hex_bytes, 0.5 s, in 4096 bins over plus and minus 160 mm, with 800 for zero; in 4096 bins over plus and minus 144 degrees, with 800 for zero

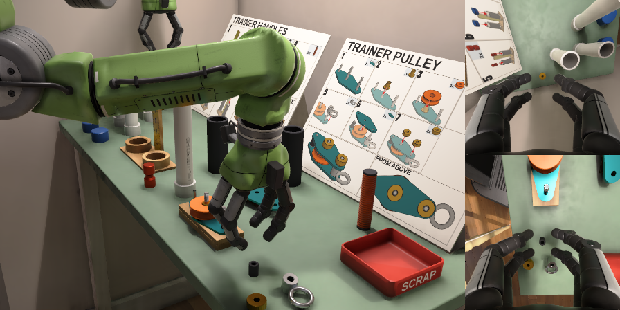R 25 388 634, -7 99 11, 85 0 52, 28, tips 18 -22 146, 18 23 146, -18 23 146, -18 -22 146. L -195 262 1387, 1 100 -4, -95 0 -31, 36, tips 18 26 147, 18 -26 147, -18 -26 147, -18 26 147. Base. Camera 455, 0 39 92, 100 0 0

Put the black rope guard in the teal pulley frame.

7C17F399A800800800C018008008008008008008008008008008107FC800800800800800800B6C800800800800800800800800800800800800800800800
